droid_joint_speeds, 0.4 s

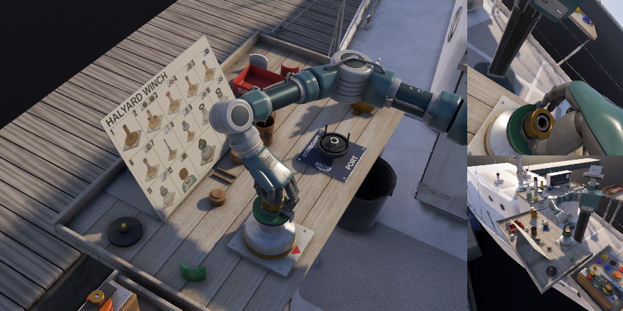R joints 96 27 -90 67 131 -105 -103, 531 -72 163, -1 2 -100, -86 52 2, 54, tips 15 12 125, 24 81 125, 6 81 126, -10 40 66, -22 39 60. Torso joints 658. Base. Camera 584 729 1094, 3 -70 -71, -100 -6 1

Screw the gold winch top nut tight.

[0.00, 0.00, 0.00, 0.00, 0.00, 0.00, 0.01, 0.54, 0.000, 0.012, 0.000, 0.000, -0.013, 0.000, 0.000, -0.013, 0.000, 0.000, 0.000, 0.000, 0.000, 0.000, 0.000, 0.000, 0.000, 0.000, 0.000]
